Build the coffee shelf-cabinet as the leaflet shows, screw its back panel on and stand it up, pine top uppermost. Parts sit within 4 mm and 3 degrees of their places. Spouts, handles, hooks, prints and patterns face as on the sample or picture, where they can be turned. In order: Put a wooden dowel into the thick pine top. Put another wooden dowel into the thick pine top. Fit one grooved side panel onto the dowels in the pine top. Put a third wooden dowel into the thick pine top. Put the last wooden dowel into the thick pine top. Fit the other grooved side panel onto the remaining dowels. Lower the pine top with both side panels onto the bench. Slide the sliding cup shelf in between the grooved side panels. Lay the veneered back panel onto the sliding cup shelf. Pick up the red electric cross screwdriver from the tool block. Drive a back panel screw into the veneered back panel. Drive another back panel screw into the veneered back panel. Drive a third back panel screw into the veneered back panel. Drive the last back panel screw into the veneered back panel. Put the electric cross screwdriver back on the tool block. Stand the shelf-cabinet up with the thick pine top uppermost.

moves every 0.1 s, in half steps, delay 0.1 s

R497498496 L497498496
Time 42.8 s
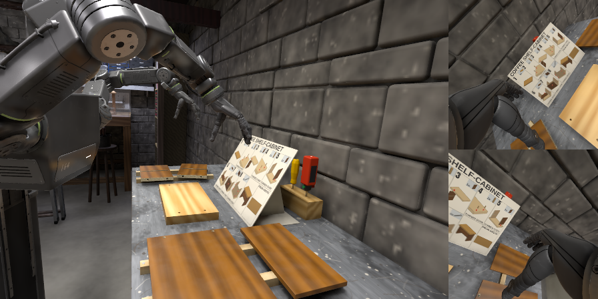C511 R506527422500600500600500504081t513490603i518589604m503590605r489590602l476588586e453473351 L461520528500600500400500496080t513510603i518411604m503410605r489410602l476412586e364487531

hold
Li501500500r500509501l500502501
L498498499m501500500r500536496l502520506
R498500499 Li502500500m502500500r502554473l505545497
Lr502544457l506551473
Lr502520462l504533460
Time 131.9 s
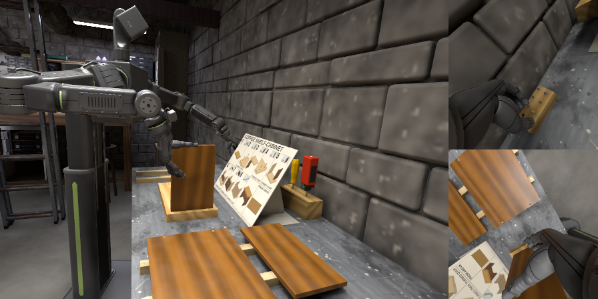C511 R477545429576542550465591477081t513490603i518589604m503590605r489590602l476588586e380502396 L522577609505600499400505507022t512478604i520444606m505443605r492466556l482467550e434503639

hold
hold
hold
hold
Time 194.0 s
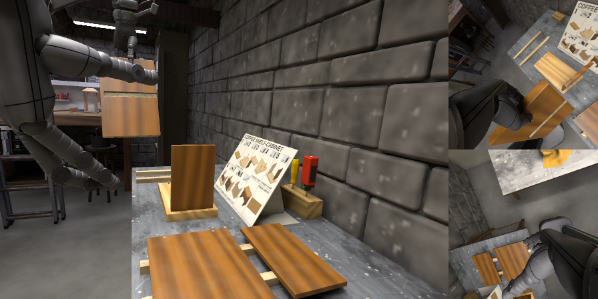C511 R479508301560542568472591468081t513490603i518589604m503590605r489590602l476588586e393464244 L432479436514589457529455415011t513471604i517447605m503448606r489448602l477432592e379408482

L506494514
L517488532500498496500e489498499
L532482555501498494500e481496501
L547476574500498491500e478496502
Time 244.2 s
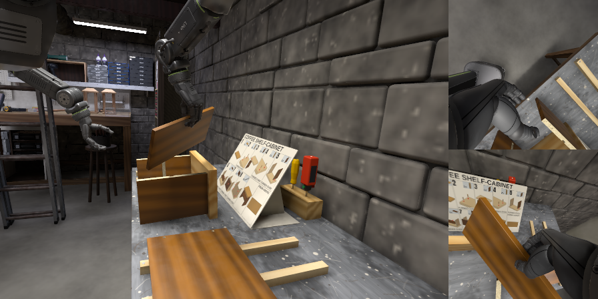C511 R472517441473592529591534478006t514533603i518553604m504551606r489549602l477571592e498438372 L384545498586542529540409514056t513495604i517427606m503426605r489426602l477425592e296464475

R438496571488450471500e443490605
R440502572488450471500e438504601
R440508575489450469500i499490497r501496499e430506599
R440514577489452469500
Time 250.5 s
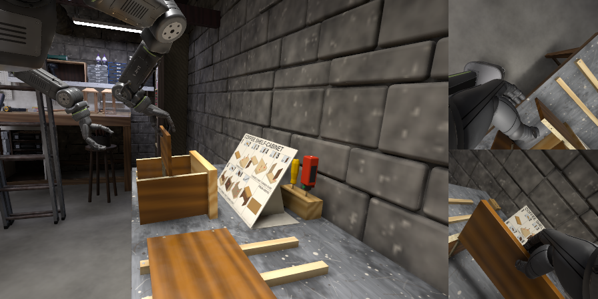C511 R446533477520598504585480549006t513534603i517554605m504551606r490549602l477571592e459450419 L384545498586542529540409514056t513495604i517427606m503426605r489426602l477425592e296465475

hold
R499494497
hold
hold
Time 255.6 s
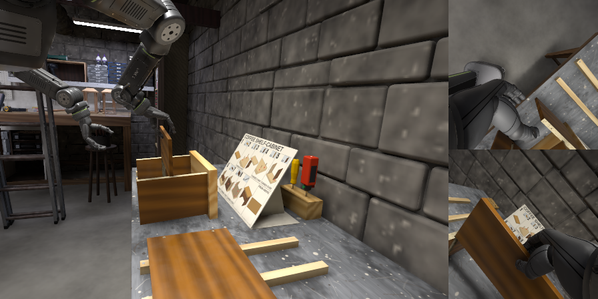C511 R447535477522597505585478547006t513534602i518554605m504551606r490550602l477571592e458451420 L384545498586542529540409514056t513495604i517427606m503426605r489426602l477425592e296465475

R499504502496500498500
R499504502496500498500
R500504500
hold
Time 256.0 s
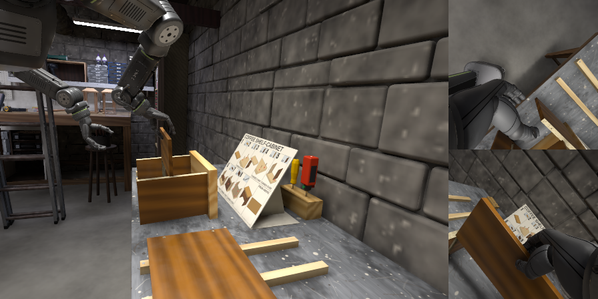C511 R447536478523597503585478547006t514534602i518554605m504551606r490550602l477571592e456452420 L384545498586542529540409514056t513495604i517427606m503426605r489426602l477425592e296465475

hold
hold
R499510497498500499500
R500524500
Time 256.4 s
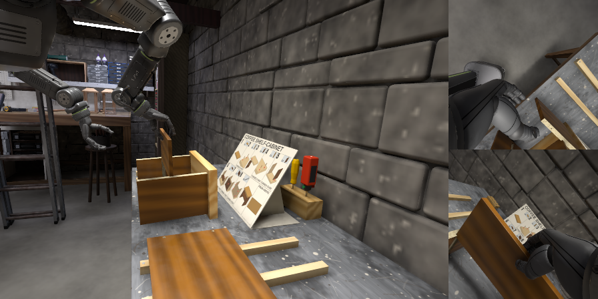C511 R447537478524597502585478548006t514534602i518554605m504551606r490550602l477571592e456453420 L384545498586542529540409514056t513495604i517427606m503426605r489426602l477425592e296465475

R502538501497500501500e493544501
R502542501498500499500e495552497
R503548499e497560494
R504552497t498525486m500485492e496566491
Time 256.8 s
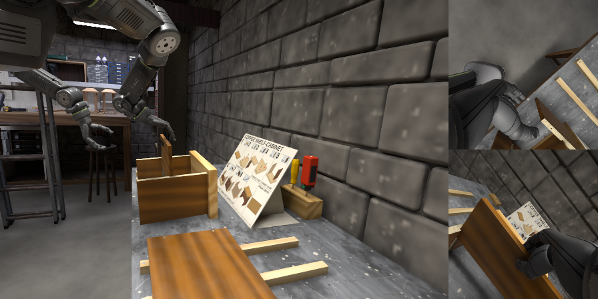C511 R447544479524597500585479548006t514534602i518554605m504551606r490550602l477571592e455458420 L384545498586542529540409514056t513495604i517427606m503426605r489426602l477425592e296465475

R504556497500500500500e496566487
R504558497e491568486
R504558497e488568485
R504558497e484568483
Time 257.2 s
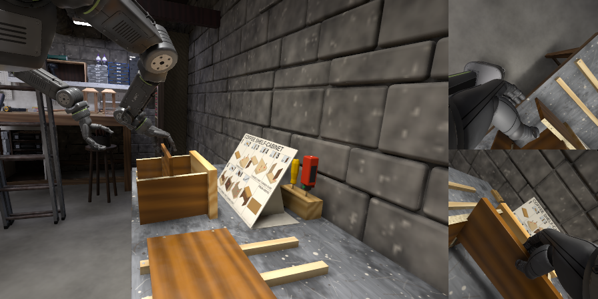C511 R447554479524597500585479548006t514534602i518554605m504551606r490550602l477571592e454470419 L384545498586542529540409514056t513495604i517427606m503426605r489426602l477425592e296465475

R504556497e482566482
R504554497e478562482
R502544496e482550484
R502532496e482538486
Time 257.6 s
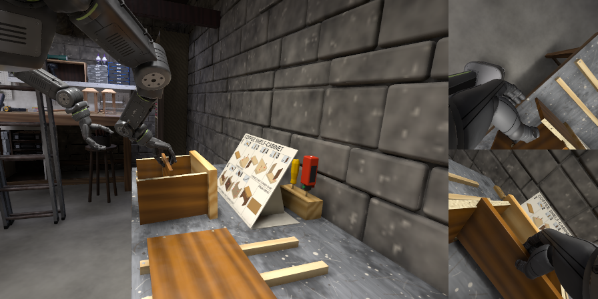C511 R448564479524597499585479548006t514534602i518554605m504551606r490550602l477571592e451481415 L384545498586542529540409514056t513495604i517427606m503426605r489426602l477425592e296465475

R502522496e485530490
R502516496e487524491
R501510498e491516495
hold
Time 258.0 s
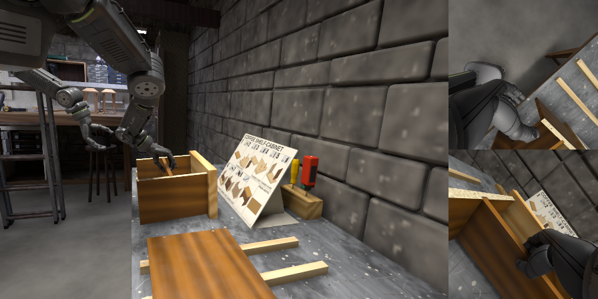C511 R449569479524597500585479548006t514534602i518554605m504551606r490550602l477571592e449487413 L384545498586542529540409514056t513495604i517427606m503426605r489426602l477425592e296464475

hold
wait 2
Rt498513494i500495499m500492497r500498499
R502498496t501500500i500500501m500499500r500500501
Rt500499500i500501500m500501500r500501500l500501500
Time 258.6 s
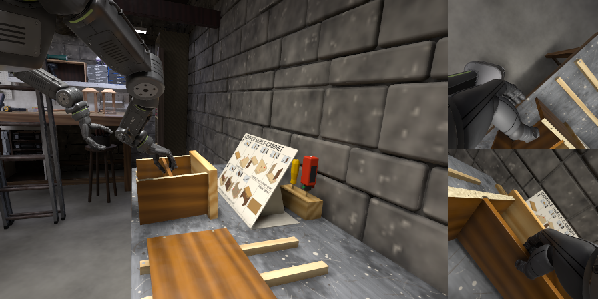C511 R449569479524597500585479548007t514534602i518554605m504551606r490550602l477571592e449488413 L384545498586542529540409514056t513495604i517427606m503426605r489426602l477425592e296465475

Rt499499500i500502500m500502500r500502500
Rt499499499i500502499m500502499r500503499
Rt499498500i500503500m500503500r500503500l500503500
Rt499488501i500509500m500509499r500509500l500508498
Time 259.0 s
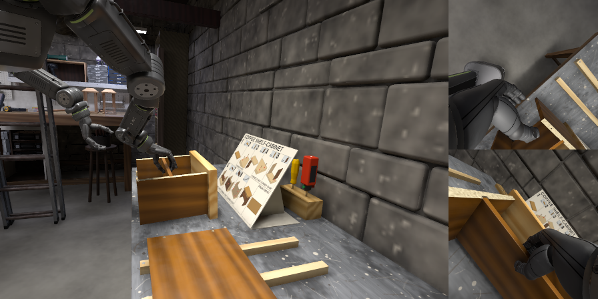C511 R449569479524597500585479548011t514531602i518556605m504554606r490553602l477572592e449488413 L384545498586542529540409514056t513495604i517427606m503426605r489426602l477425592e296465475

R500496496t498478502i500514501m500512500r500513500l500512496e500506496
R497484496t499477501i500518500m500516499r500517500l500511495e508502493
R497468496t500483501m500514500r500515500l500509496e516488499
R497452496i499506500e519456515
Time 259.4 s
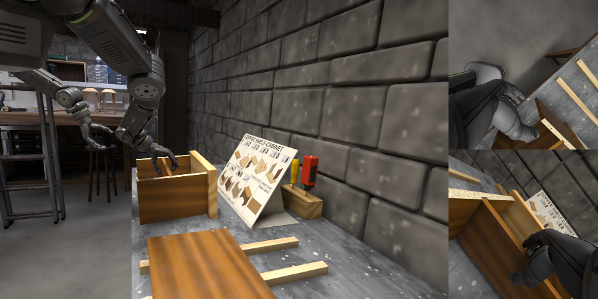C511 R448568479524597500585479548048t513510604i518573605m504568606r490568602l477584588e450488412 L384545498586542529540409514056t513495604i517427606m503426605r489426602l477425592e296465475

R497444496i499500500e517434527
R497448496t500499500r499501500l499500500e509430530
R498454495l500498501e509442521
R498470495l500497502e502462513
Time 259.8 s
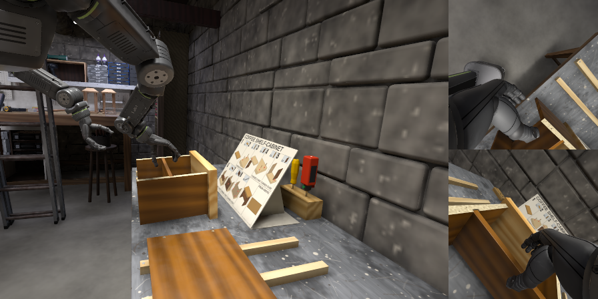C511 R448559479524597500585479548058t513504605i517575605m504575606r490575602l476587586e453479415 L384545498586542529540409514056t513495604i517427606m503426605r489426602l477425592e296465475

Rl500497502
Rl500497502
Rl500496502
R501498498l500496502
R502498496499500502500l500496502 L503500495t500501500i501499500m500499500r500499500l500499500
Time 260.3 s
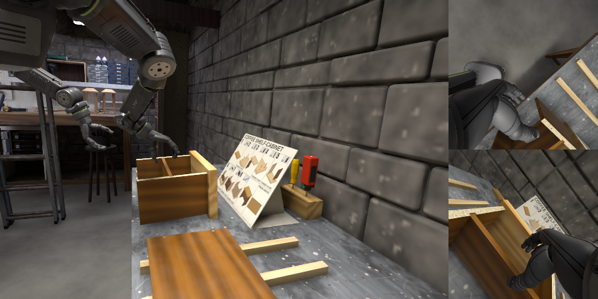C511 R448556479524597500585479548058t513504605i517575605m504575606r489575602l476582589e454474417 L384545498586542529540409514056t513495604i517427606m503426605r489426602l477425592e296464475

R506494489494500511500l500497501e523500490 L509510482501498498500
R513488480491502522500l501497501e551498477 L522524466502496496500
R527478466484504539500l500497501e581488461 L536542444503494495500i500499500
R536472458479506552500l500498501e590466457 L550556427504492493500
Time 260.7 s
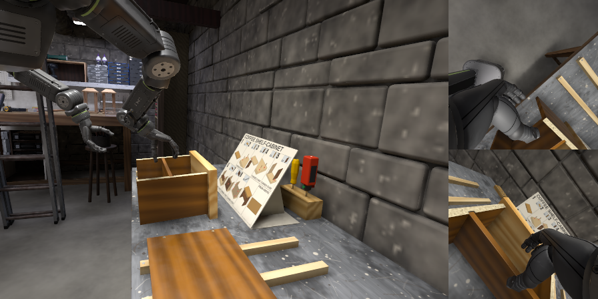C511 R449555477516599496587487548058t513504605i517575605m504575606r489575602l477578591e458474416 L386548495586541530539409514057t513496604i518426606m503425605r489425602l477424591e297467476

R541468452476506562500e595460448 L559566413505490491500
R539470451477508569500 L563574406506490489500
R538470452480512573500 L564576403506490489500
R538472457484516573500 L564576403506490489500
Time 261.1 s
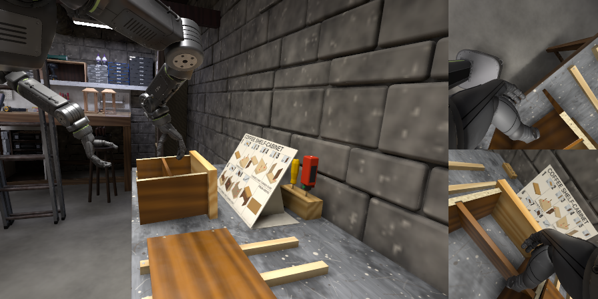C511 R454551469480596483586526544058t513504605i517575605m504575606r489575602l477576591e474469407 L396560482586535536533406513057t513496604i518425606m503425605r489425602l477424591e304481475

R537474459489520573500 L564576403505488491500
R537478460493524573500 L564576403503488490500
R534482461496528572500 L563574406503490490500e557602421
R532484465500530570500 L559568413505490491500e555590421
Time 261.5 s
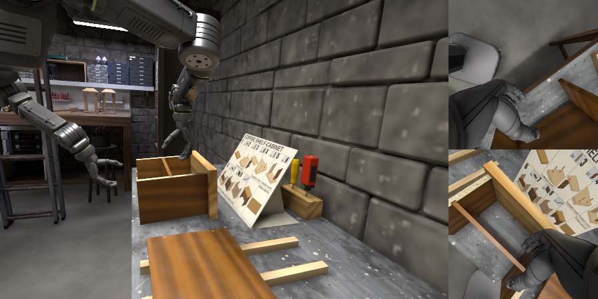C511 R459546462439578482571563531058t513504605i517575605m504575606r489575602l477576591e485470394 L407573466586529542526404513057t513496604i518425606m503425605r489425602l477424591e313501466

R528488467503536567500 L546554429504492493500
R527490469506540566500 L532540447503494495500
R524492472508544563500 L518522469
R521492473508548558500 L507510486
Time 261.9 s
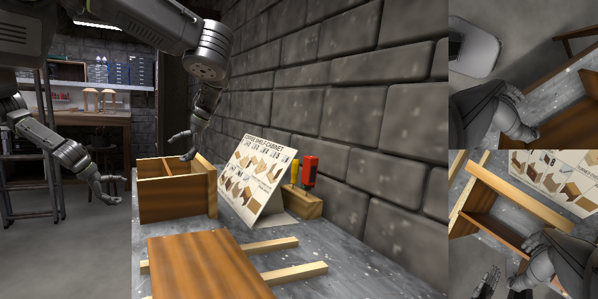C511 R463543457412547500546587520058t513504605i517575605m504575606r489575602l477576591e491476382 L415582454585524547521403512057t513496604i518425606m503425605r489425602l477424591e322514454

R517494475508552554500
R516494474508556549500
R515496476510560546500
R512496477508562540500
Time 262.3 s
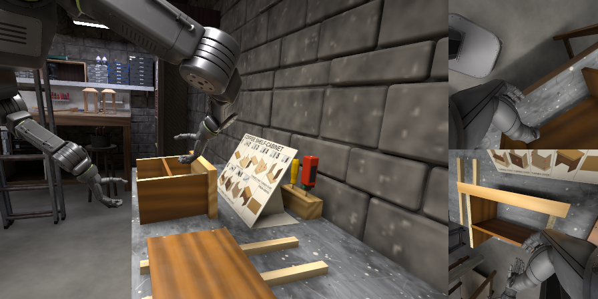C511 R466541454406516530521597514058t513504605i517575605m504575606r489575602l477576591e493483368 L416583453585524547521403512057t513496604i518425606m503425605r489425602l477424591e323516452

R509498478507566535500
R508496480504568531500
R506496480501570528500
R503496481500570522500
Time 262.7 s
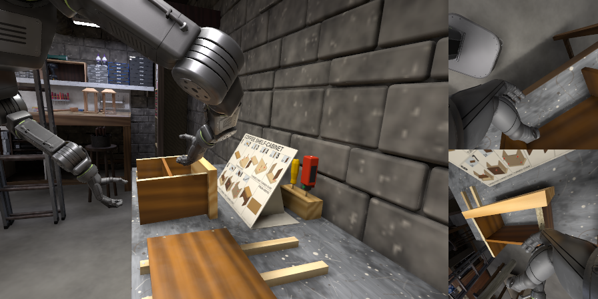C511 R469540452424497565506599512058t513504605i517575605m504575606r489575602l477576591e493488353 L416583453585524547521403512057t513496604i518425606m503425605r489425602l477424591e323515452

R501496485496566516500e512474456
R500496487494558512500e523452483
R496496491494552511500
R496494491493544510500e543392565
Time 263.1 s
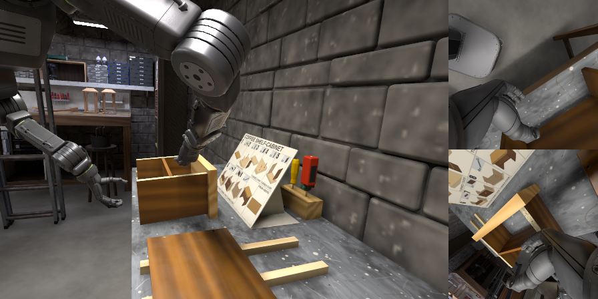C511 R471540450454493589500600508058t513504605i517575605m504575606r489575602l477576591e494484344 L416583453585524547521403512057t513496604i518425606m503425605r489425602l477424591e323515452

R501494489492540507500e536388582
R507496486489536503500e522408575
R507500486487536500500e511434557
R504498484481546501500e503450554
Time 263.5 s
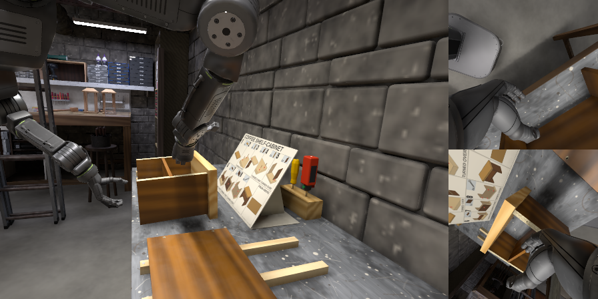C511 R471539449477495597497600505058t513504605i517575605m504575606r489575602l477576591e500467355 L416583454585524547521403512057t513496604i518425606m503425605r489425602l477424591e323515452

R503496481475556500500e499464549
R502496479466560500500e496472546
R502498479462558498500e495484540
R499498479466548500500e495492531
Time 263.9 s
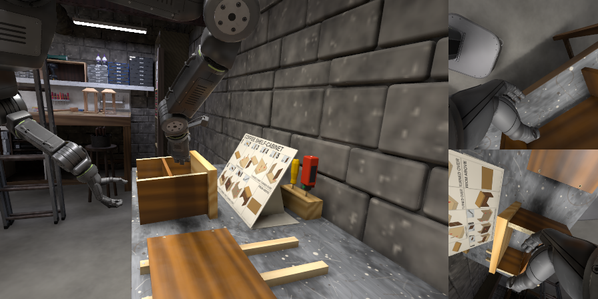C511 R474539446509510599496599491058t513504605i517575605m504575606r489575602l477576591e501460363 L416583453585524547521403512057t513496604i518425606m503425605r489425602l477424591e323515452

R499498484473536500500e495502522
R497498489484520501500e496506512
hold
R498498499
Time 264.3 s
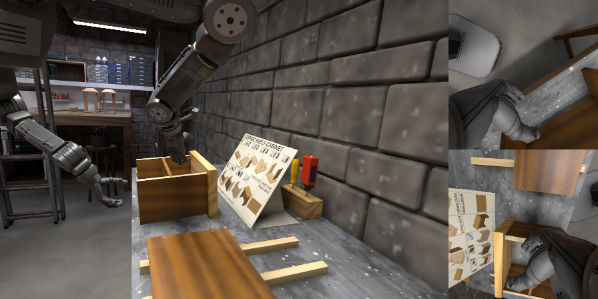C511 R474539443528524593493597477058t513504605i517575605m504575606r489575602l477576591e500460367 L416583453585524547521403512057t513496604i518425606m503425605r489425602l477424591e323515452

hold
hold
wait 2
R497498501
hold
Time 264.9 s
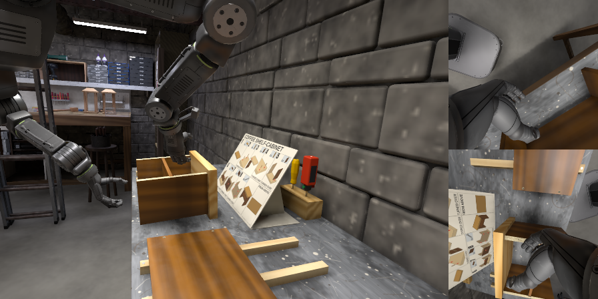C511 R474539444529524593493597477058t513504605i517575605m504575606r489575602l477576591e500460367 L416583453585524547521403512057t513496604i518425606m503425605r489425602l477424591e323515452

hold
R497500501
hold
hold
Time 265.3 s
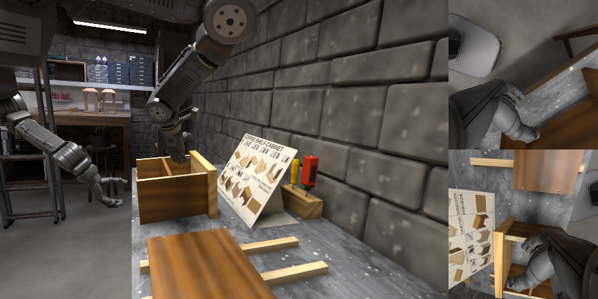C511 R474539444529524593493597477058t513504605i517575605m504575606r489575602l477576591e500460367 L416583453585524547521403512057t513496604i518425606m503425605r489425602l477424591e323515452

hold
B498499497
B493497488
B484493474
B475490459
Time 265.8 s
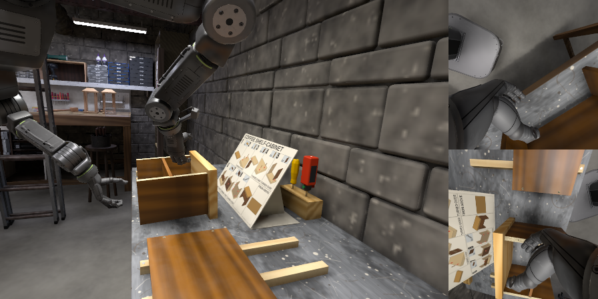C511 R475539442530525592493597477058t513504605i517575605m504575606r489575602l477576591e499460365 L417583452585524546521403512057t513496604i518425606m503425605r489425602l477424591e324515452

B467487447
B461485437
B456483429
B453482425
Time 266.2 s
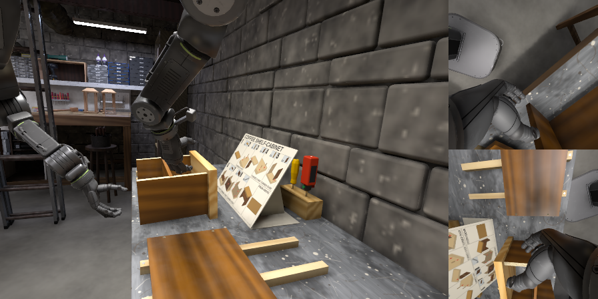C511 R479539413543524587489597478058t513504605i517575605m504575606r489575602l477576591e493460334 L423583432591524533523403508057t513496604i518425606m503425605r489425602l477424591e331515445

B453482424
B455483427
B458484432
R498498504 B463486440
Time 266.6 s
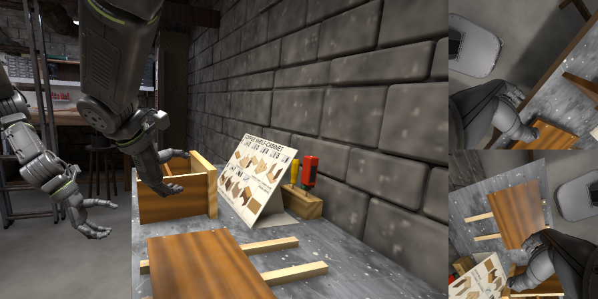C511 R479539370561524576485597481058t513504605i517575605m504575606r489575602l477576591e474460290 L428583400596524513524403503057t513496604i518425606m503425605r489425602l477424591e341515433

B470488451
B478491465
B487495479
hold
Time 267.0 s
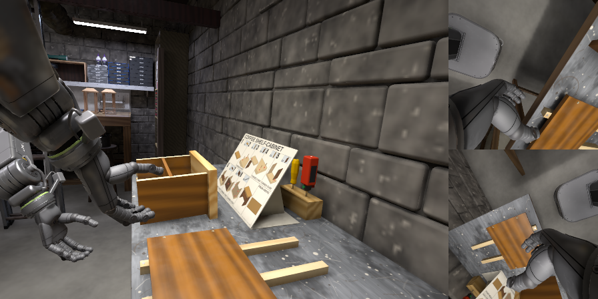C511 R472539341571524566482597484058t513504605i517575605m504575606r489575602l477576591e456460262 L427583378597524498524403499057t513496604i518425606m503425605r489425602l477424591e346515424

hold
hold
R500500500500502500500
hold
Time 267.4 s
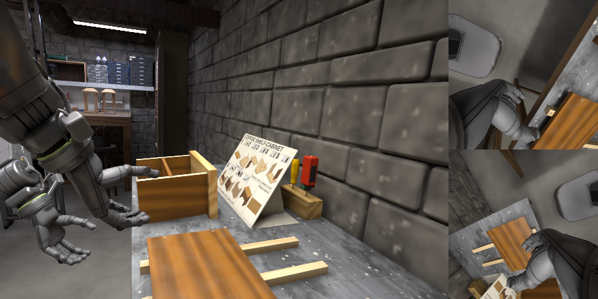C511 R472539339572525565482597484058t513504605i517575605m504575606r489575602l477576591e455460260 L427583377597524497524403499057t513496604i518425606m503425605r489425602l477424591e347515424

hold
hold
hold
hold
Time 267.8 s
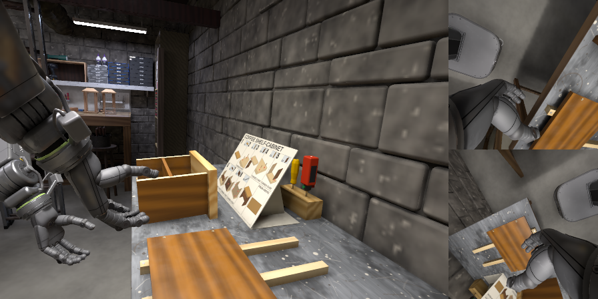C511 R472539339573524564482597484058t513504605i517575605m504575606r489575602l477576591e455460260 L426583376597524497524403499057t513496604i518425606m503425605r489425602l477424591e346515424

R497520501e496522498 L511500508
R495542497e490546493 L526498516
R494566495e481576490 L542498527
R495580493e479578493 L555498533
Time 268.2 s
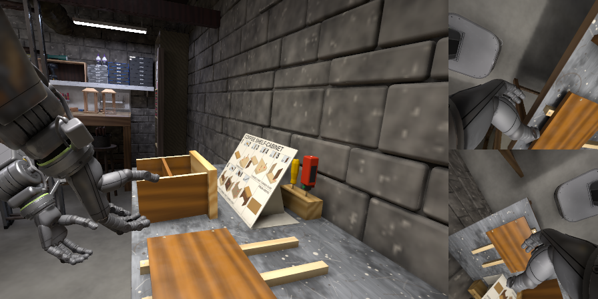C511 R472542339573524564482597484058t513504605i517575605m504575606r489575602l477576591e454463260 L428583378597524497524403499057t513496604i518425606m503425605r489425602l477424591e347515424

R495588493e479574505 L564500538
R494590495 L567500540
R493590496 L566500541500502500500
R493590496 L563504540
